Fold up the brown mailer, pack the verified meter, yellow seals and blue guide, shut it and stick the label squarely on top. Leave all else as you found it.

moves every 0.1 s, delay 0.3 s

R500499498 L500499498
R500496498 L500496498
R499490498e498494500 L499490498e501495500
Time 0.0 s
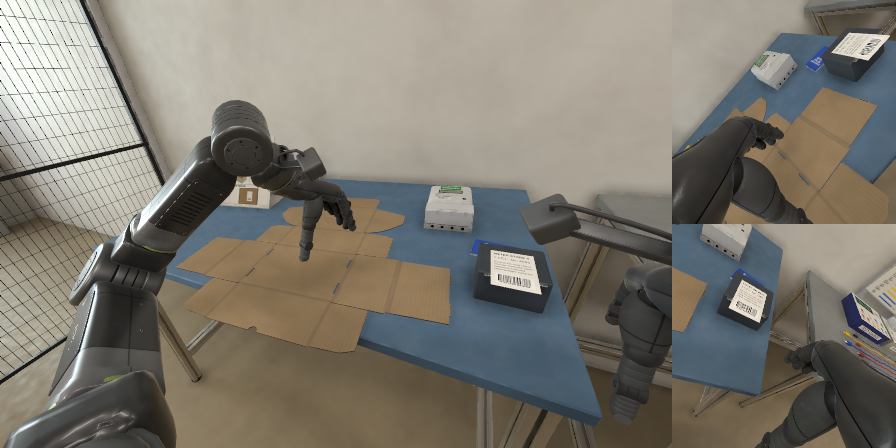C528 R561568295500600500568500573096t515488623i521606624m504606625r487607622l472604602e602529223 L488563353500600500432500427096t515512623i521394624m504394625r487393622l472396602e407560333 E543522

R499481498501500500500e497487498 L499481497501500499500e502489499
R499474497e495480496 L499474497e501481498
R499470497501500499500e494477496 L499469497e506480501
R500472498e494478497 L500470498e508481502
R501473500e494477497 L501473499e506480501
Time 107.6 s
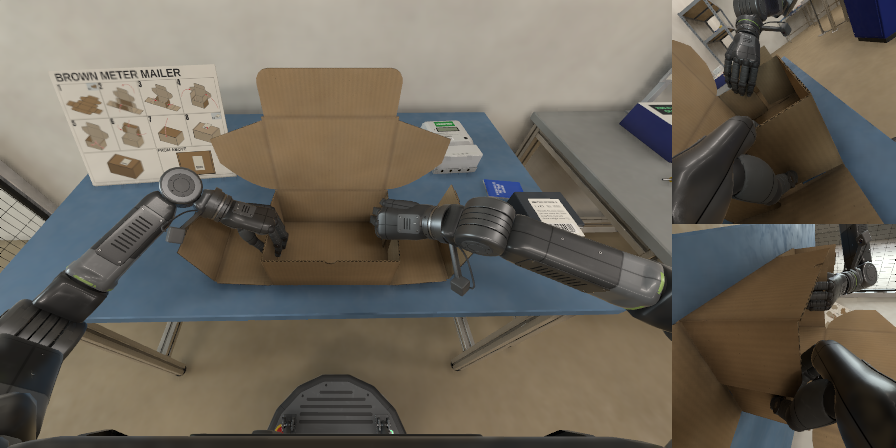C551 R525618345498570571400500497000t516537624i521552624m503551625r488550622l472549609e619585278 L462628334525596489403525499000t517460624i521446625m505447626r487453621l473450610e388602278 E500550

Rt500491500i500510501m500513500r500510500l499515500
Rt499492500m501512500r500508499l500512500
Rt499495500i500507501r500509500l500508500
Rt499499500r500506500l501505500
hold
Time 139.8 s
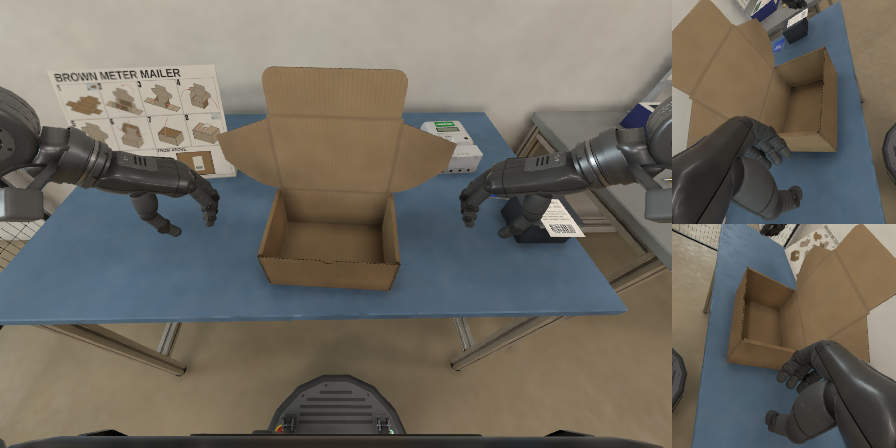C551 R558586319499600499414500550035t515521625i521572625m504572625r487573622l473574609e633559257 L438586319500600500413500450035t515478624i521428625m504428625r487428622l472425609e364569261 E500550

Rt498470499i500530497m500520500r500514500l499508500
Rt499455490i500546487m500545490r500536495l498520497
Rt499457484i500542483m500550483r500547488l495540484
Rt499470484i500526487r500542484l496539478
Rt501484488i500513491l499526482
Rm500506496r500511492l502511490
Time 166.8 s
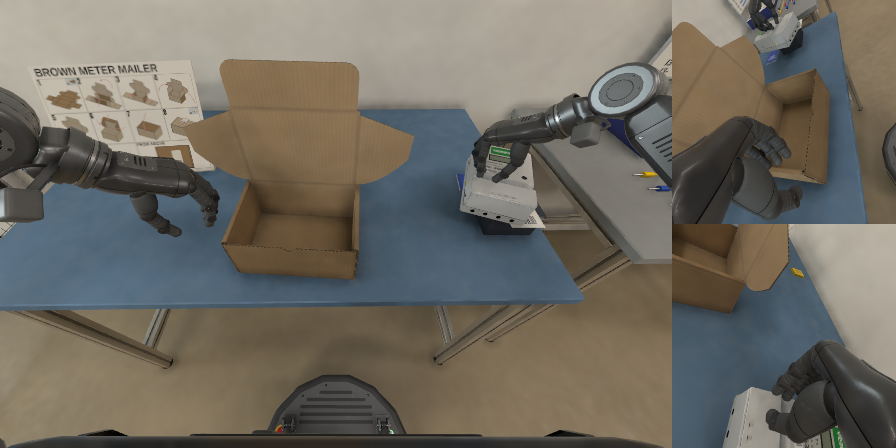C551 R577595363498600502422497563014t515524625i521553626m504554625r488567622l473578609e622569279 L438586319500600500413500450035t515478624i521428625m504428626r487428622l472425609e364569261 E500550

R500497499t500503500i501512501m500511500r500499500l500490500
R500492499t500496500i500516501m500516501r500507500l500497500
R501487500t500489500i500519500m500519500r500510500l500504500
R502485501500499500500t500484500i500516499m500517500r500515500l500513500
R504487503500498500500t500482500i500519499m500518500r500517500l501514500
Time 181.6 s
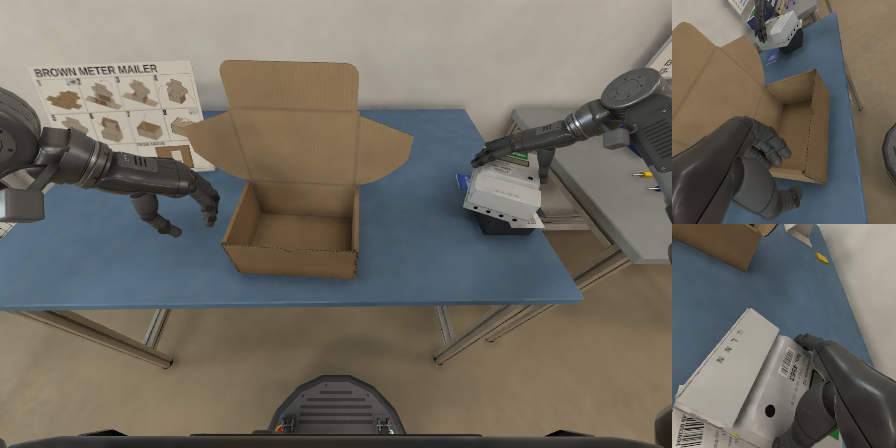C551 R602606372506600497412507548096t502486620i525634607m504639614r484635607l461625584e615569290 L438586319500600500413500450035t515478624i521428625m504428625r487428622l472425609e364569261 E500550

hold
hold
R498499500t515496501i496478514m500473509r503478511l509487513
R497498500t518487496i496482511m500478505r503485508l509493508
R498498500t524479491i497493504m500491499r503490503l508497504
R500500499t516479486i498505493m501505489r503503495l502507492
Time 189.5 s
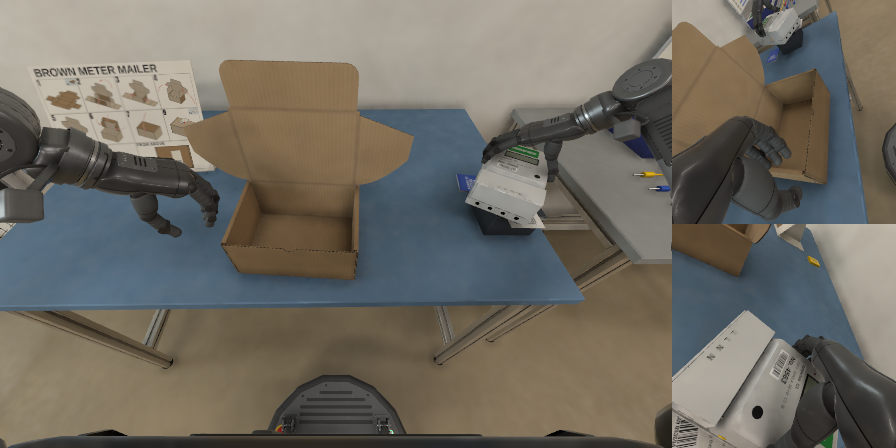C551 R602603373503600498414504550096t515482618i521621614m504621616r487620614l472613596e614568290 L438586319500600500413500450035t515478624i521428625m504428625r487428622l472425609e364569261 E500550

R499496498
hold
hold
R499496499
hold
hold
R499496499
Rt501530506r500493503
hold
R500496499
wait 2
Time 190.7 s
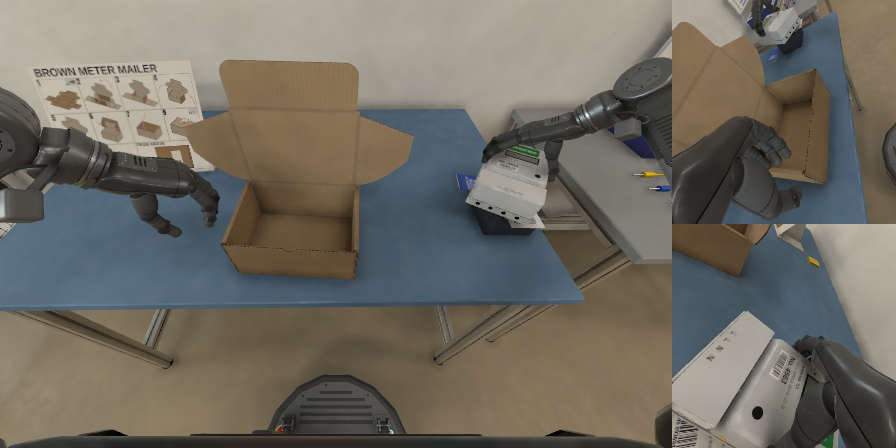C551 R602602373503600498414504550096t515482618i521621614m504620616r487619614l472613596e614568290 L438586319500600500413500450035t515478624i521428625m504428625r487428622l472425609e364569261 E500550

R499496498
R499495498
hold
R499496499
hold
hold
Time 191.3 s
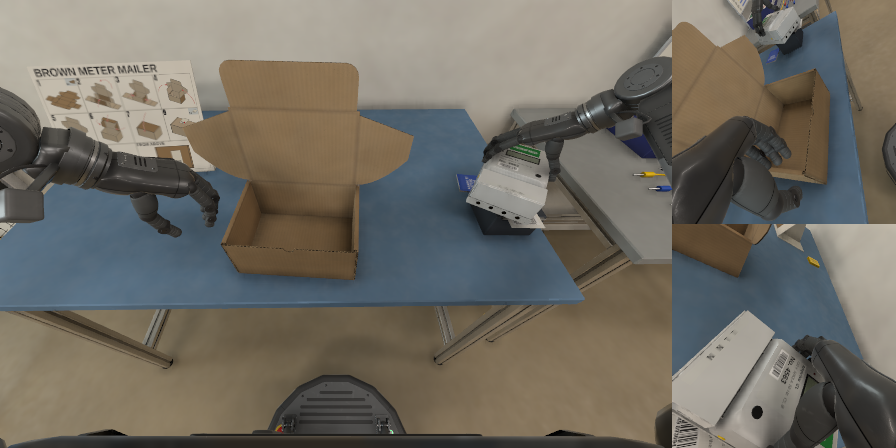C551 R602602373503600498414504550096t516482618i521621614m504620616r487619614l472613596e614567290 L438586319500600500413500450035t515478624i521428625m504428625r487428622l472425609e364569261 E500550

R498487498
R495479496501501500500
R485476488501504500500t499529506i501483506r500493503
R473482479500508500500
R465487473500510501500
R462488472500511501500e518501472
R461489471500511501500e516496475
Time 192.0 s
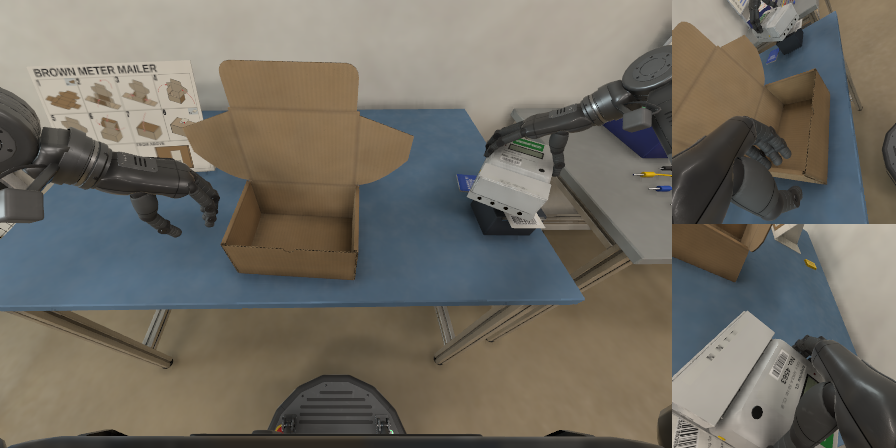C551 R600597371503600499415504552096t515482618i521620614m504620616r487619614l472613596e616566288 L438586319500600500413500450035t515478624i521428625m504428625r487428622l472425609e364569260 E500550

R461490472500511500500
R461490473500510501500
R460490473500510501500
R461490474500509501500
R460491474500509500500i500484506m499488504
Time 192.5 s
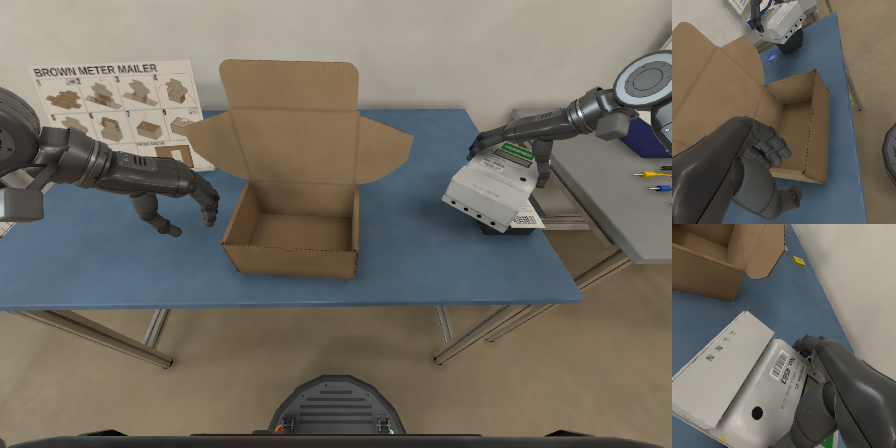C551 R583592359503600498425504566096t515481618i522620614m504620616r487619614l472613596e624566276 L438586319500600500413500450035t515478624i521428625m504428625r487428622l472425609e364569261 E500550

R460491476500509500500
R458491477500509501500
R458492479500509501500
R457494481500508501500
R455495484500508500500
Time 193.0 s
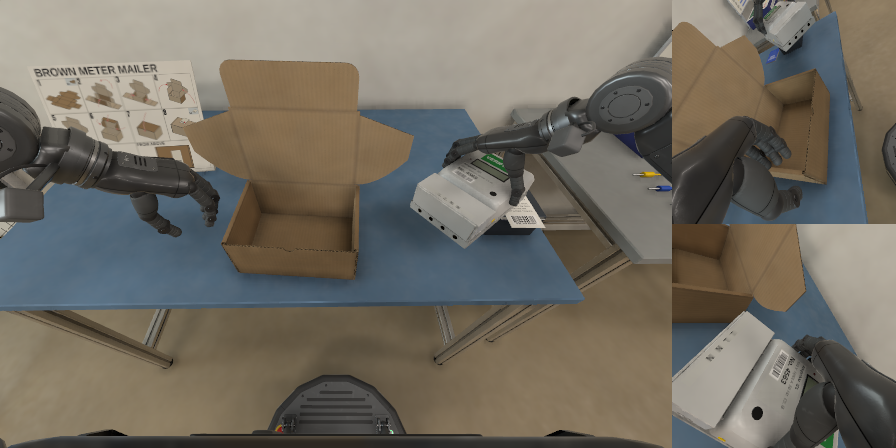C551 R564589346503600498437503577096t515481618i521620614m504620616r487619614l472613596e626565273 L438586319500600500413500450035t515478624i521428625m504428625r487428622l472425609e364569261 E500550

R455495488500508500500
R454496491500509500500e475500536
R453496493500509501500e470499538
R453497495500510500500e465499540
R453497497500510500500e460499540
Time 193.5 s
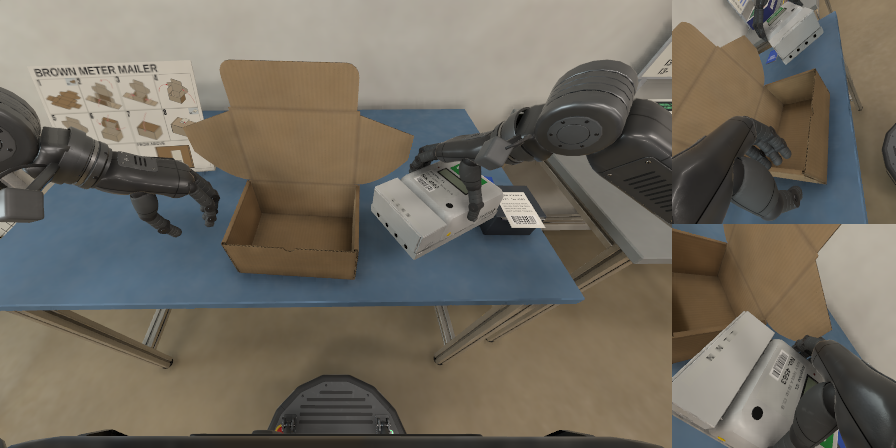C551 R543587338502600498448503586096t515481618i521620614m504620617r487619614l472613596e620567284 L438586319500600500413500450035t515478624i521428625m504428625r487428622l472425609e364569261 E500550

R453497499500510500500e456497538
R453497500500510500500
R454497502501511500500
R455497503501511500500
R454497504501511501500e451484524
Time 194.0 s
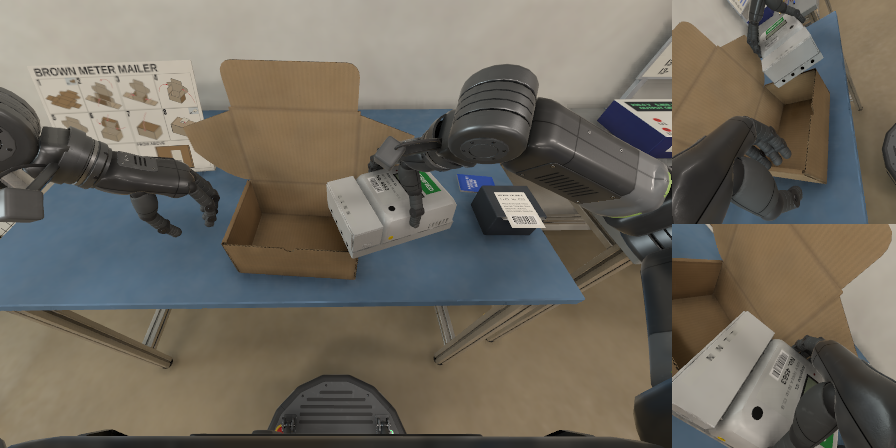C551 R520587336501600497463503593096t515481618i521620614m504620617r487619614l472613596e602566303 L438586319500600500413500450035t515478624i521428625m504428625r487428622l472425609e364569261 E500550

R454497504500511501500e452477520
R455496505501512500500e452472517
R456496505501512500500e451467512
R456497506501512500500e452465508
R458496506500511501500e454466504
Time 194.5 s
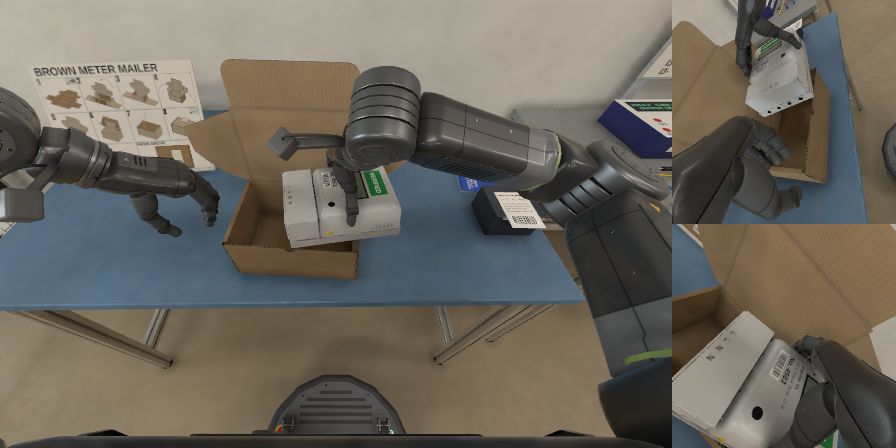C551 R497587338501600497481503598096t515481618i521620614m504620617r487619614l472613596e578561316 L438586319500600500413500450035t515478624i521428625m504428625r487428622l472425609e365569261 E500550

R473497503500508501500e467478501
R490496501e487490500
Re498497500
Le500501500
hold
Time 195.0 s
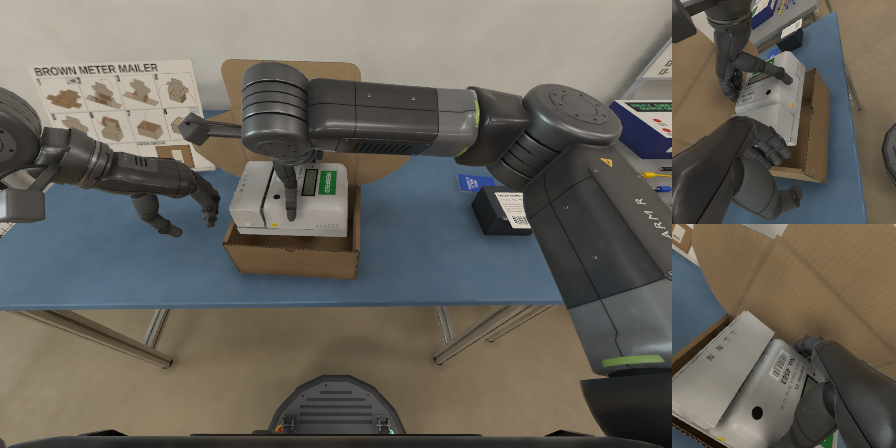C551 R477587341501600497500503600096t515481618i521620614m504620617r487619614l472613596e557547319 L438587319500600500413500450035t515478624i521428625m504428625r487428622l472425609e365569261 E500550

hold
hold
hold
hold
R503497499t500529507i500484506m501488503r500493503
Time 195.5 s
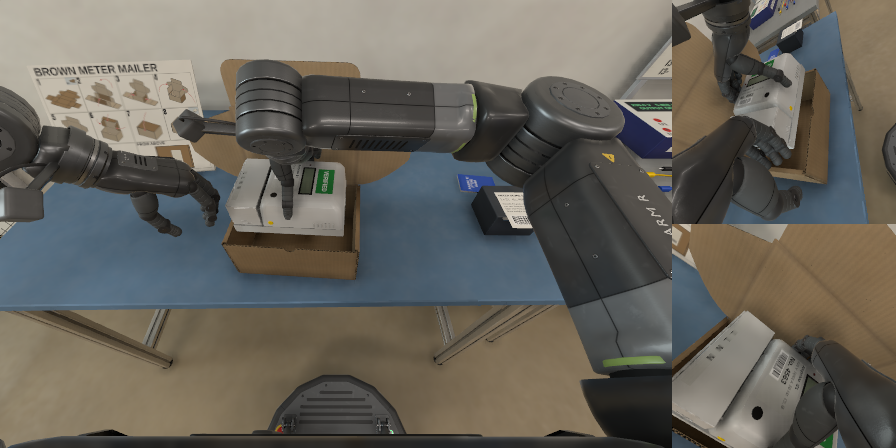C551 R477587341500600497501503600096t515481618i521620614m504620617r487619614l472613596e556546319 L438586319500600500413500450035t515478624i521428625m504428625r487428622l472425609e365569261 E500550

R503497499
hold
hold
R501510505
R502523510501500499500
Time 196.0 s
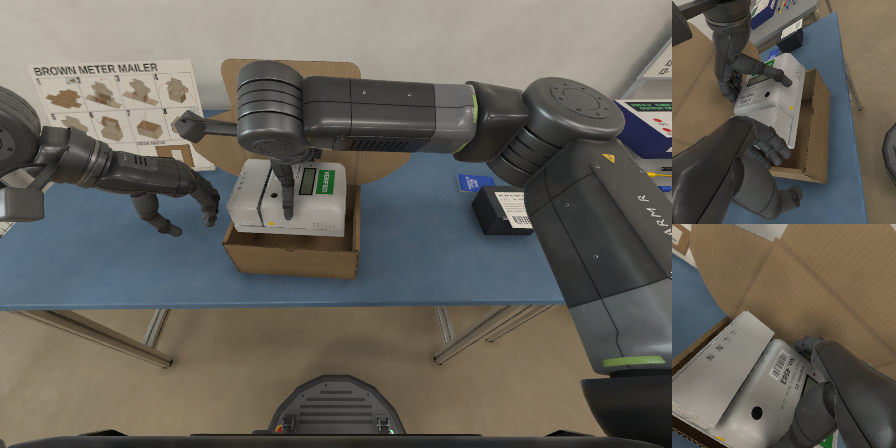C551 R477587341500600497501503600096t516481618i521620614m504619617r487618615l472613596e557546319 L438586319500600500413500450035t515478624i521428625m504428625r487428622l472425609e365569261 E500550

R503533512
R502532509
R501532505
R501531501
R501531499e499516500
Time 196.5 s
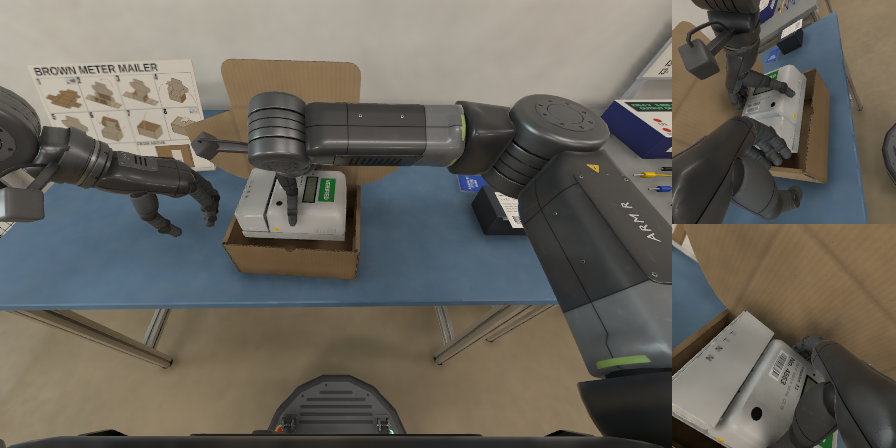C551 R478597345501600498500502600096t515480618i521619615m504619617r487618615l472613596e557550319 L438586319500600500413500450035t515478624i521428625m504428625r487428622l472425609e365569261 E500550

R501531498e499517499
R501531499e498516499
R501529499t499530507e498515499
R501522499e498512499
R501514498e498509499
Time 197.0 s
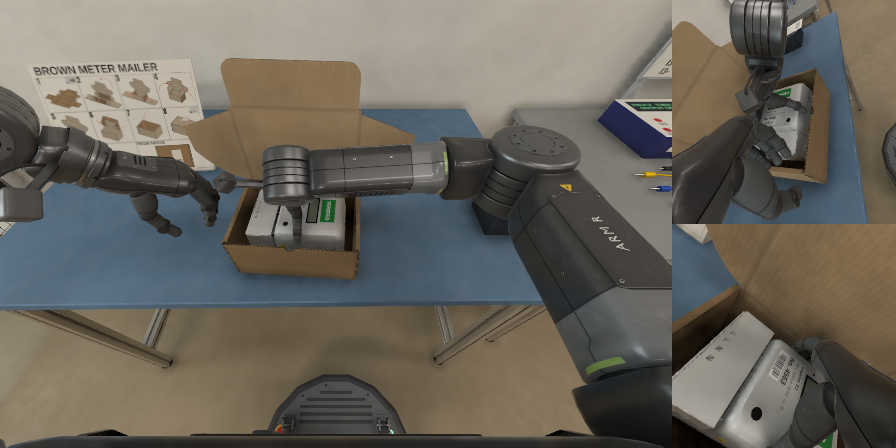C551 R478614346501600498501502600096t515480618i521619615m504619617r487618615l472613596e557560319 L438586319500600500413500450035t515478624i521428625m504428625r487428622l472425609e365569261 E500550

R500507499t499531507i500484506m500488504r501494503l500499501e498505499
R501510498t500531506m500489503r501495502e498507499
R501510498e498507499
Rt501531506r500493502e499504500
Rt503537505i499485505m500492501r500495502
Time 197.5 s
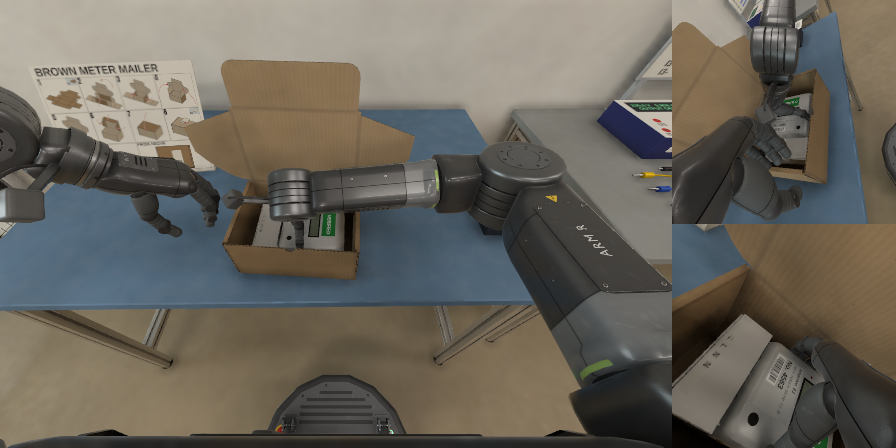C551 R477621346500600497501503600096t514483619i521617616m504617618r487616616l472613596e557565319 L438586319500600500413500450035t515478624i521428625m504428625r487428622l472425609e365569261 E500550

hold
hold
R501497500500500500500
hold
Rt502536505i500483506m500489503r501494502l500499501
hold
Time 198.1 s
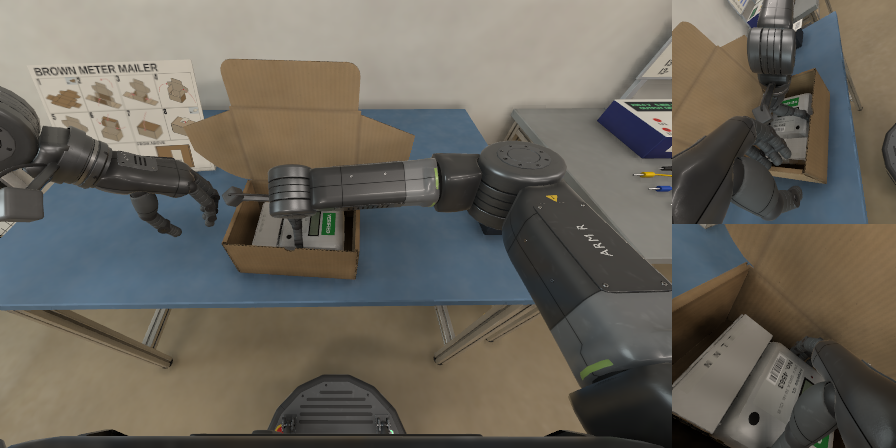C551 R477622346500600496501504600096t514483619i521617616m504618617r487617616l472612597e557565319 L438586319500600500413500450035t515478624i521428625m504428625r487428622l472425609e365569261 E500550

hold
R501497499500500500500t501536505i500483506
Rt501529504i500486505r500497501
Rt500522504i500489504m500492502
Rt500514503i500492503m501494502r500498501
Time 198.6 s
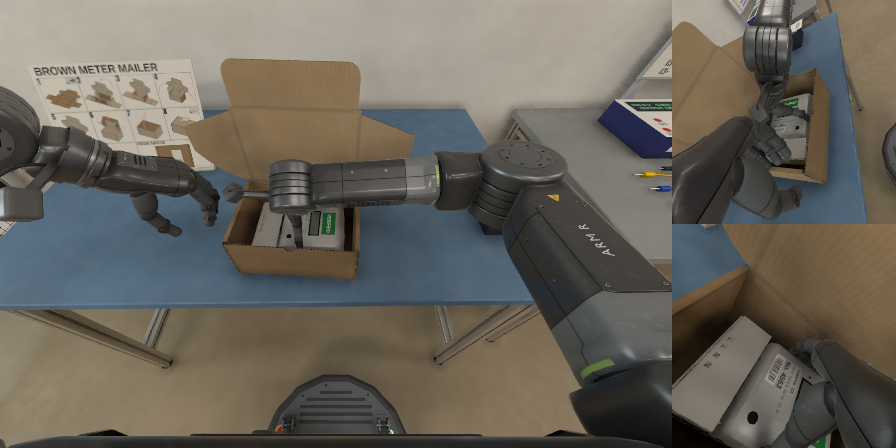C551 R477620347500600494501506600096t514487620i521615617m504616618r487615616l472611597e557564319 L438586319500600500413500450035t515478624i521428625m504428625r487428622l472425609e365569261 E500550

Rt500508502i500495502m501496501r500499501
R501504499t500505501i500498501m500498501
Rt500502500i500499500m499500500r500500499
Rt500501500i500501499m500501499r500501499l500501499
R502503499t500500501i500502499m500502499r500502498l500502499
Rt504499500i500502498m500502498r500503498l500503498
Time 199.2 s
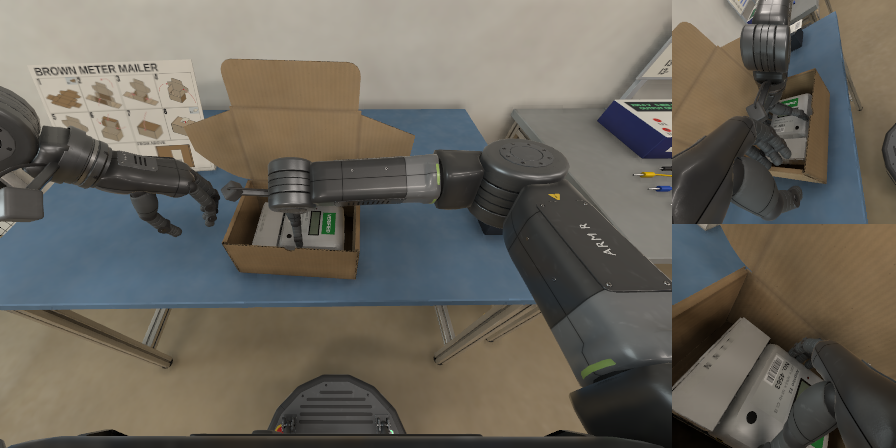C551 R477620347500600494501506600096t514487621i521615617m504615619r487614617l472611597e557564319 L438586319500600500413500450035t515478624i521428625m504428625r487428622l472425609e365569261 E500550

Rt505498499i500503498m500503498r500503498l500504497
Rt501492495i500508494m500507495r500507495l500506494
Rt502487492i500509494r500507495l499507493
Rt497487492i500506496m500504497r500506496l498506494
Rt498492495i500501500m500504498l499504496
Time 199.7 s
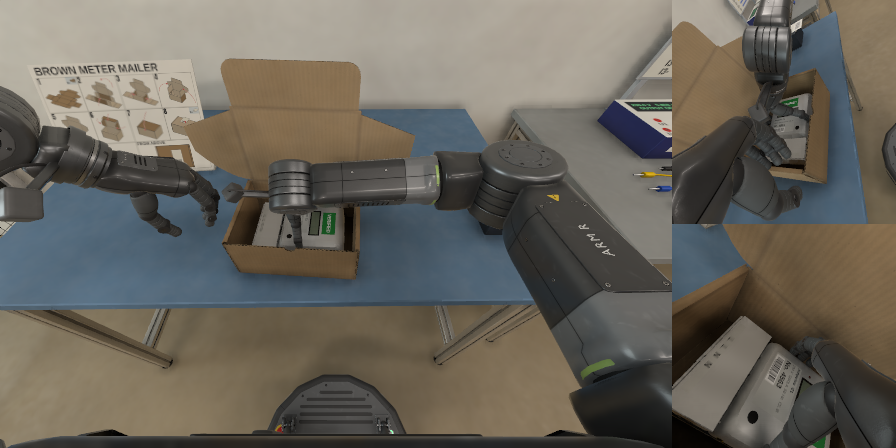C551 R477621346500600494501506600096t516484620i521618615m504619616r487617614l472614595e557564319 L438586319500600500413500450035t515478624i521428625m504428626r487428622l472425609e365569261 E500550

R501497499502500500500t499496498i500498502
R501493498505500500500m501504499r500501500
R502484498i500499501m501504499l500499501
R502468498m501504499
R501454497
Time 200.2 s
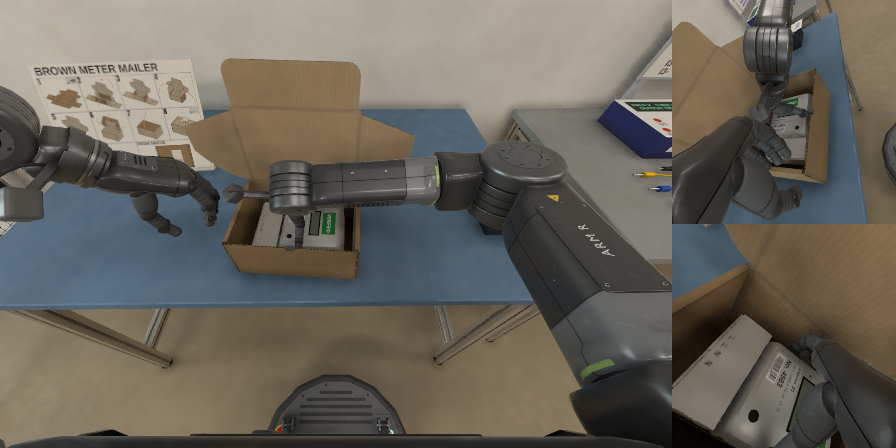C551 R477621346500600494501506600096t515470612i521625611m504623613r487624609l471622588e557565319 L438586319500600500413500450035t515478624i521428625m504428625r487428622l472425609e365569261 E500550

R501447494m500502499e498470501
R500448486m499500500e496468500
R499455473m499498500e495475500
R498468468e494484500
R499483477500500499500
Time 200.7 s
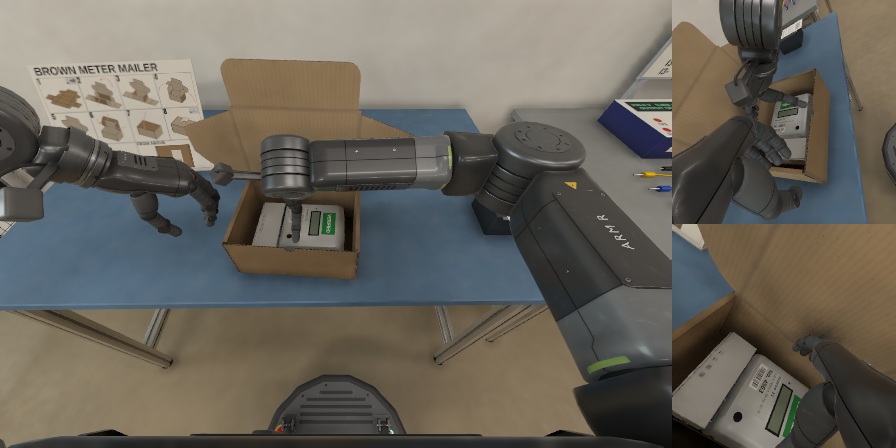C551 R478605345500600498501502600096t515469612i521624612m505627612r487625609l471621589e557557320 L438586319500600500413500450035t515478624i521428625m504428625r487428622l472425609e365569261 E500550

hold
R501499498
hold
hold
hold
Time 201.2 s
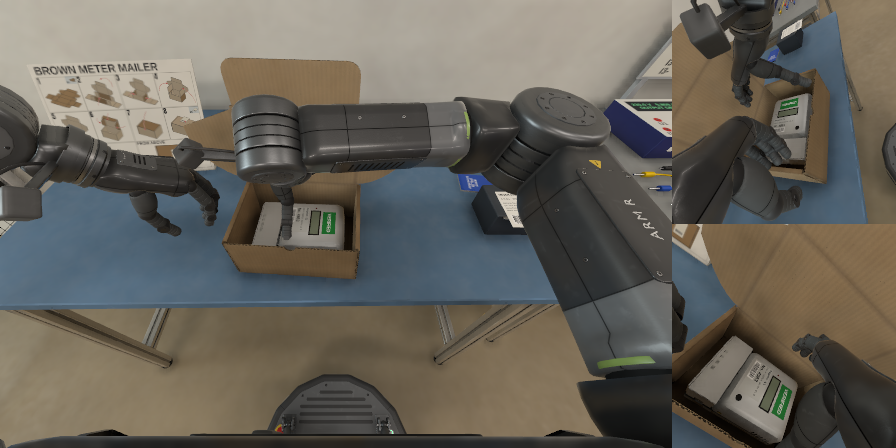C551 R477591336501600499501501600096t515469612i521624612m504625612r487625609l471621589e556548320 L438586319500600500413500450035t515478624i521428625m504428625r487428622l472425609e365569262 E500550

R521498495500493500500t500505502i500496503m500496503r500495504l501497503 L486499499501492502500t500505500i500495500m500495500r500495500l500496500
R540496491500485501500t500509505i500491507m500490507r500490508l501493507 L470500499502485503500t500510500i500490500m500489500r500490500l500490500
R554495487500481501500t500512507i500489508m500489509r500488509l501491508 L461500498503480504500t500515500i500485500m500485500r500486500l500485499
R554494486501480501500t500508505i500488508m500489508r500487508l501490508e569503483 L462499497504480505500t500518500i500483500m500483500r500484500l500486498
R553495487501481500500t500505503i500488507m500488507r500486505l500489508e566502477 L461499498504480505500t500519500i500482500m500482500r500483499l500487497
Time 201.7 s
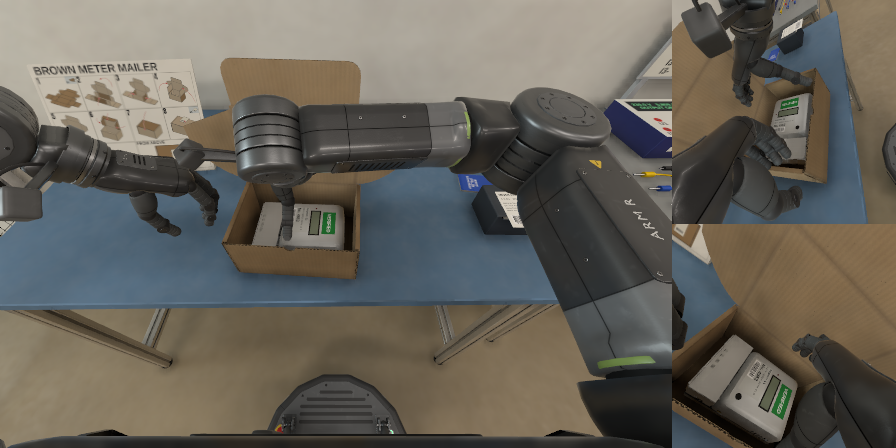C551 R479592335501600498498502600096t515469612i521623612m504625613r487624610l471620589e558549319 L437586319499600500415499448036t515479624i521427625m504428626r487427622l472425609e365568260 E500550

R553495488500480500500t500503502i500488506m500487504r500486503l500490507e569503469 L459500500503480505500t500517500i500485500m500483500r500486499l500489496
R553495488499480500500t500504502i500488503m500487502l500491506 L460500500503480504500r500489500l500492496
R553496488500480500500t500507503i500496501m500496500l500497502 L460501500503480505500i500496499r500493500l500494497e506467467
R553496488500481500500t500509504i500497500m500496500l500498501 L461501499503480505500
R552495488500481500500t500510503l500498501 L461500500503480505500
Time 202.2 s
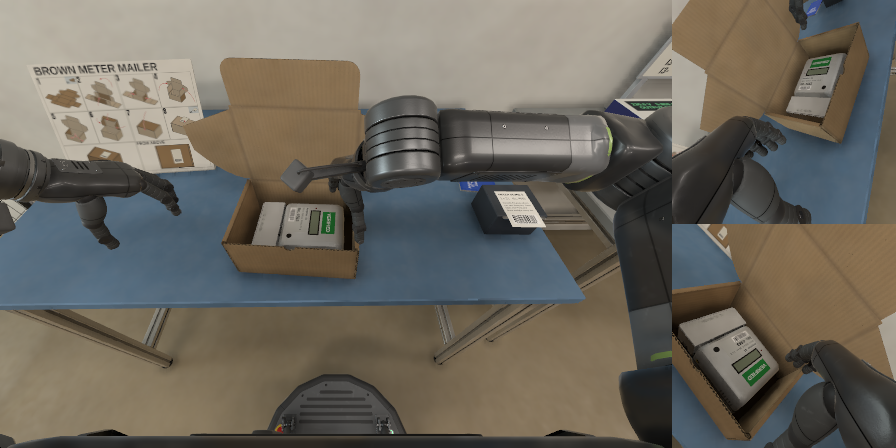C551 R504590330501600500466501594096t515482620i521606624m504606625r487604621l472605602e591551311 L417587319491600504437498422088t515504624i521401626m504402626r487403621l472403606e360549237 E500550

R553495489500481500500t501501500i500496501 L460499500503480505500
R553496489500481500500t501513502i500490501m500494500 L461500500503480505500
R553496489500481500500t500502500i501500500m500500501 L461501500503480504500
R552496489500480500500i500502499m500501500 L461501501503480504500
R552496490500480500500 L460501501503480505500
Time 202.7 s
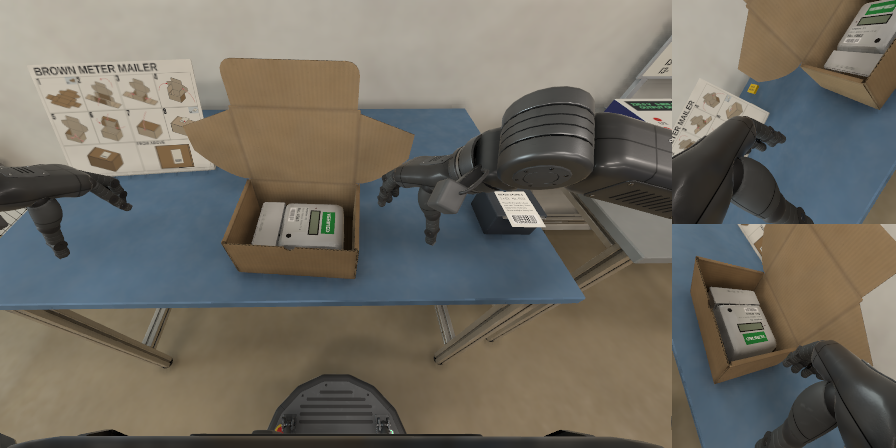C551 R529587324501600500437500578091t515493624i521599626m504598625r487599622l472599605e620554286 L396587319483598504467498406095t515509624i521401626m504397626r487396621l472398604e363535224 E500550

R549496490500481500500 L460501501503480505500
R533497494500488500500i500501500 L460501501503480505500
L462501502503481505500
R502500501499499500500 L475500502502487503500
L489501502
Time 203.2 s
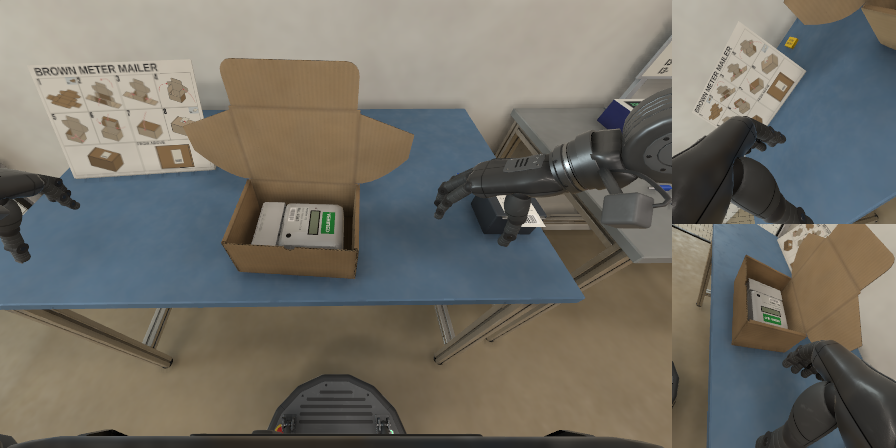C551 R554586319500600501416499554088t515495624i521598625m504598625r487599622l472599605e633555258 L376587319475597502500502400095t515509624i521401626m504397626r487396621l472398604e366529220 E500550

hold
hold
hold
hold
hold
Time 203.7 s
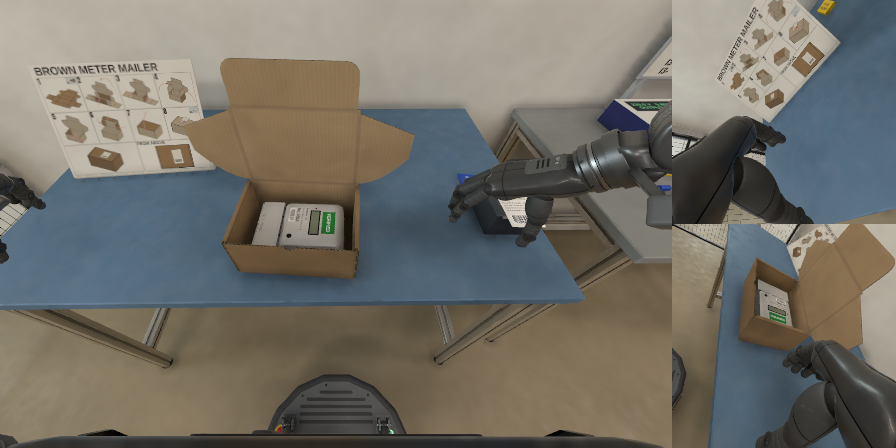C551 R558585318500600500414500550088t515495624i521599625m504598625r487599622l472599605e634555255 L366588319471596500518505402095t515509624i521401626m504397626r487396621l472398604e366529220 E500550

R499501503 L501499502
hold
hold
hold
hold
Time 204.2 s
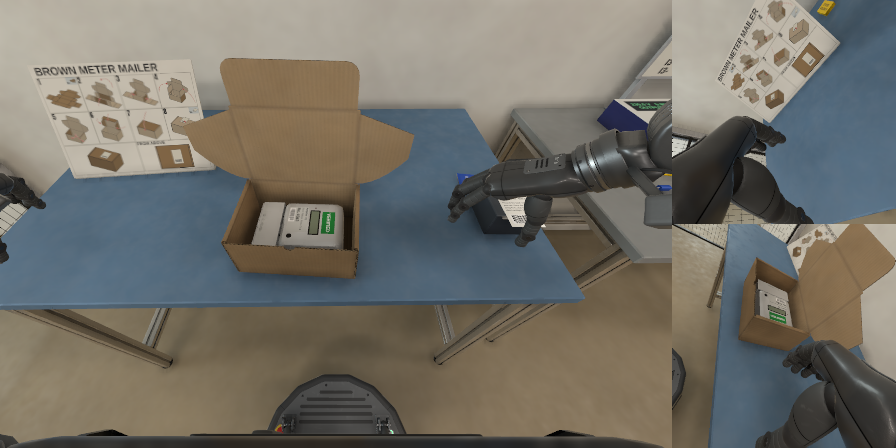C551 R557586318500600500414500550088t515495624i521598625m504598625r487599622l472599605e633555256 L366588319471596500518505402095t515509624i521401626m504397626r487396621l472398604e366529220 E500550

B500501498
B501506491
B502513480
L498501502 B503521468
R496499502 B504528457
B505536446
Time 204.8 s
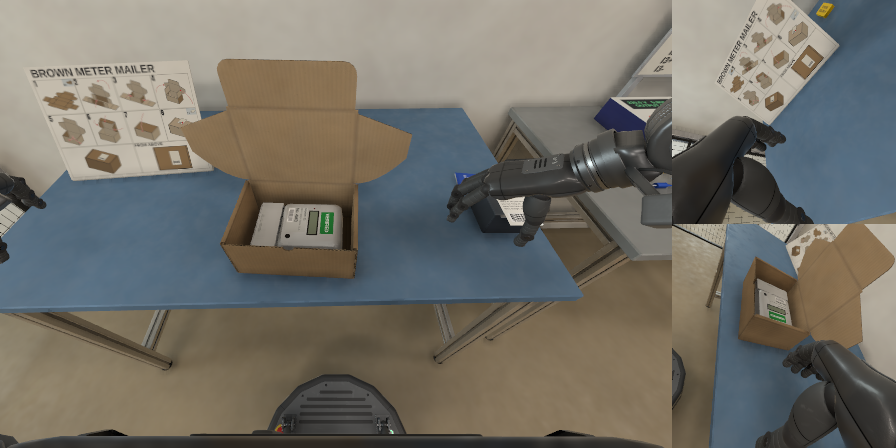C551 R557586318499600500414499550088t515495624i521598625m504598625r487599622l472599605e633555257 L366587319470596500518506402095t515509624i521401626m504397626r487396621l472398604e365529219 E500550

B506542437
B507546430
B509549425
B509551421
B509553419
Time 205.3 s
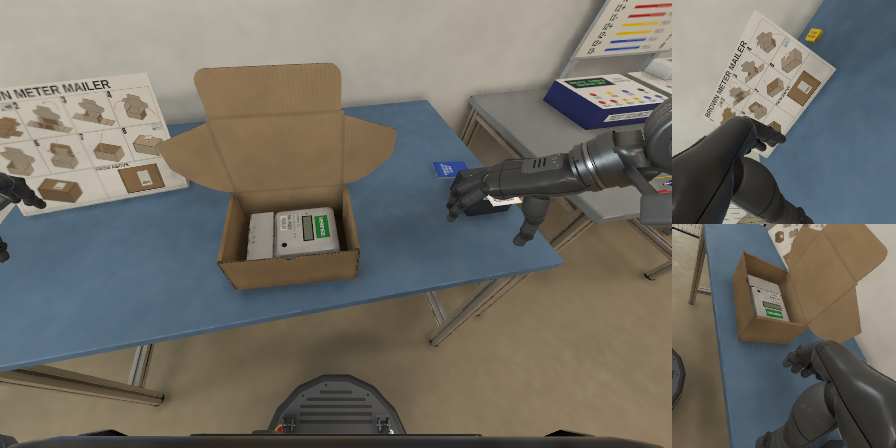C551 R557586319500600500414499550088t515495624i521598625m504598625r487599622l472599605e635555260 L366588319471596500518505402095t515509624i521401626m504397626r487396621l472398604e368529217 E500550

B509552420
B510551422
B509549425
B507545431
B506540438
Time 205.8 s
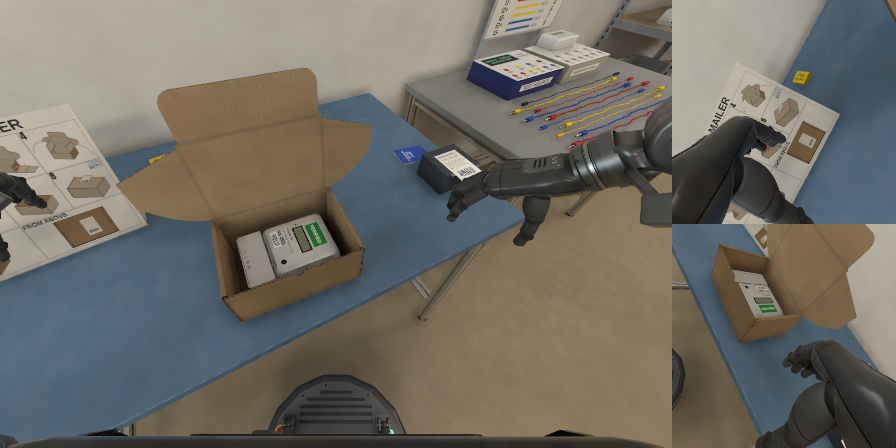C551 R557586319500600500414500550088t515495624i521598625m504598625r487599622l472599605e636555260 L366588319471596500518505402095t515509624i521401626m504397626r487396621l472398604e369529217 E500550

L503498500500500501500 B506534448
B504527458
B503520469
B502513480
hold
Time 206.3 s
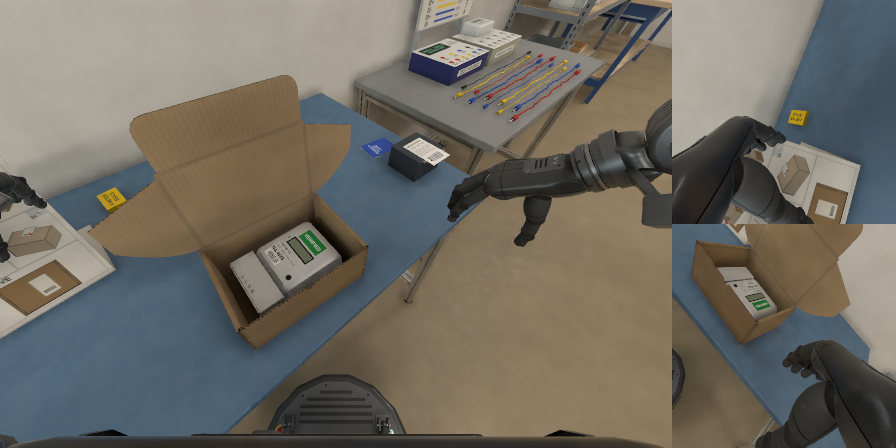C551 R558586318500600500414500550088t515495624i521598625m504598625r487599622l472599605e635555258 L367588319470596500518505402095t515509624i521401626m504397626r487396621l472398604e368529218 E500550

hold
hold
hold
hold
hold
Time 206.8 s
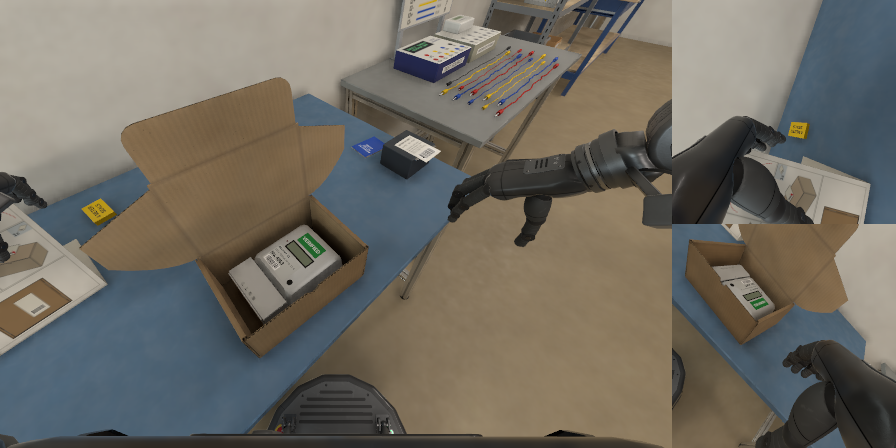C551 R558586318500600500414500550088t515495624i521598625m504598625r487599622l472599605e634555255 L367588319470595500518505402095t515509624i521401626m504397626r487396621l472398604e366529220 E500550

hold
hold
hold
L507506519500497500500
L510513537500493500500
L504520549500488500500
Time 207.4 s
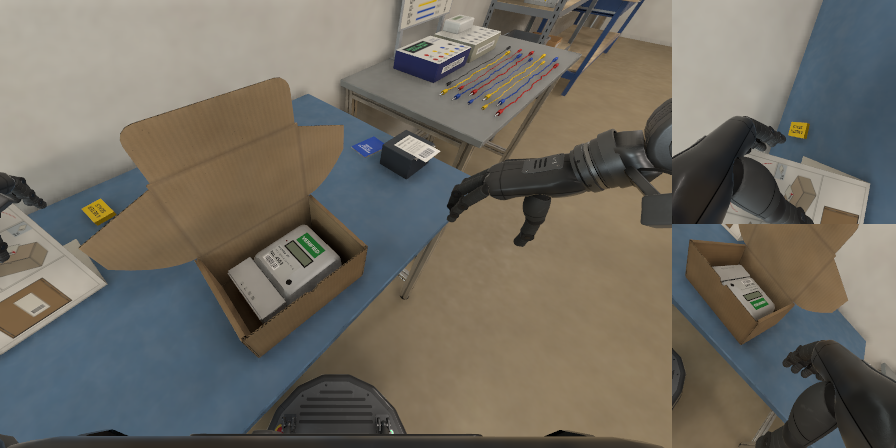C551 R557586318500600500414500550088t515495624i521598625m504598625r487599622l472599605e633555256 L366588319470595500518505402095t515509624i521401626m504397626r487396621l472398604e366529220 E500550

L491521548500485500500
L481523543500483500500
L476524539500482500500
L473527536500482501500
L472528536500482501500
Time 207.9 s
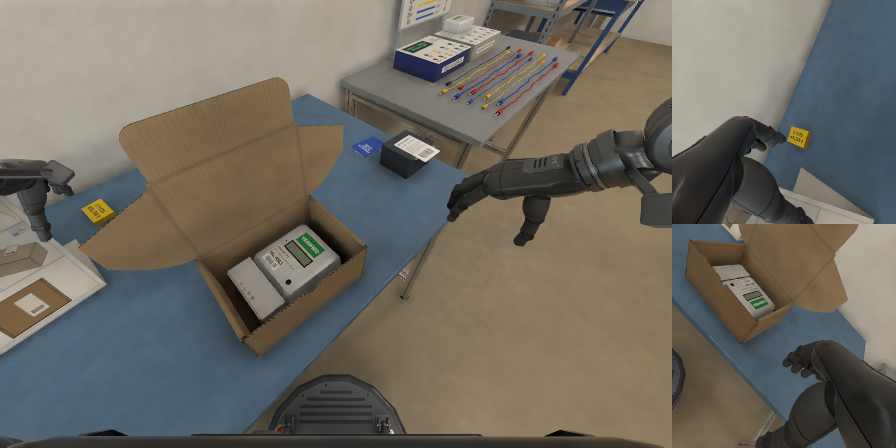C551 R557586318500600500414500550088t515495624i521598625m504598625r487599622l472599605e633555256 L367594334471596496531505405095t515509624i521401626m504397626r487396621l472398604e360550239 E500550

L472528535500482502500
L471528536500483502500e522525543
L470527536500484502500e523517542
L468524536501484501500
L467518534501485501500
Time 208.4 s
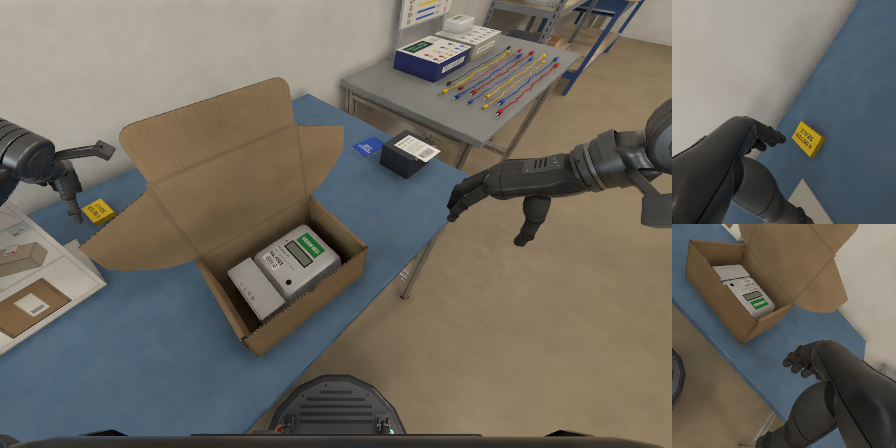C551 R557586318500600500414500550088t515495624i521598625m504598625r487599622l472599605e633555256 L354607352475596487558504419095t515509624i521401626m504397626r487396621l472398604e366577262 E500550

L466513532501486501500
L475507522501491502500
L487501510
hold
hold
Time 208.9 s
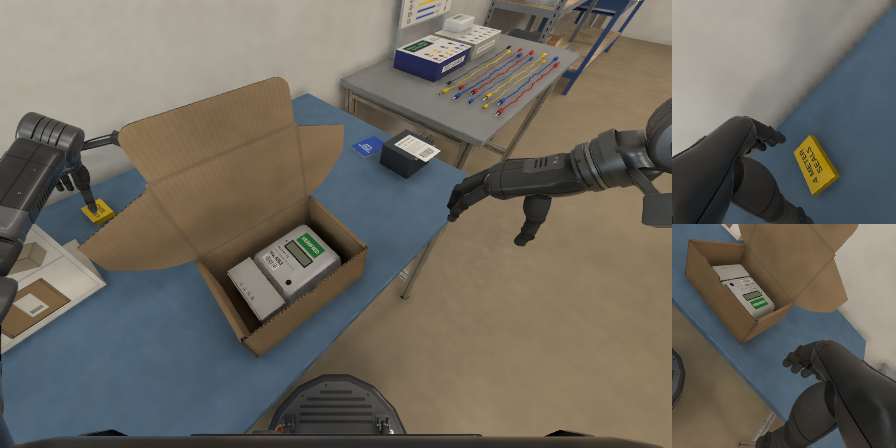C551 R557586318500600500414500550088t515495624i521598625m504598625r487599622l472599605e633555255 L339619367479596479577503437095t515509624i521401626m504397626r487396621l472398604e380581284 E500550

hold
hold
hold
L500498499
hold
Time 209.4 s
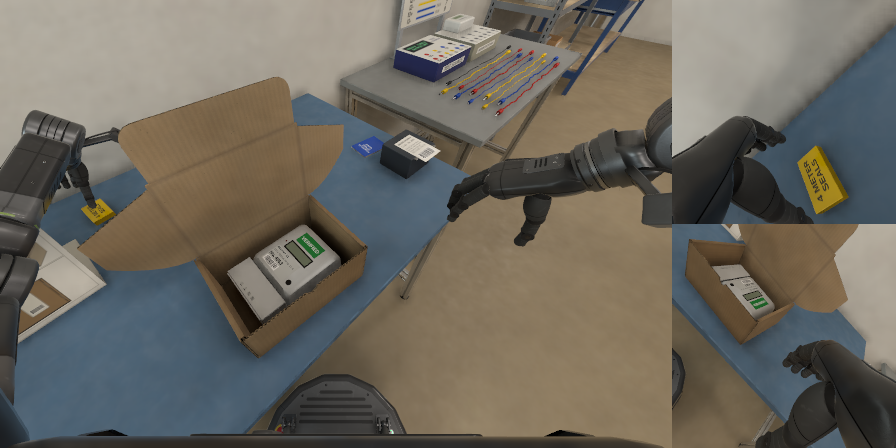C551 R557586318500600500414500550088t515495624i521598625m504598625r487599622l472599605e633555256 L336620370478595480579505439095t515509624i521401626m504397626r487396621l472398604e382580288 E500550

hold
hold
L499518499
L499535498
L499541498
L500530499
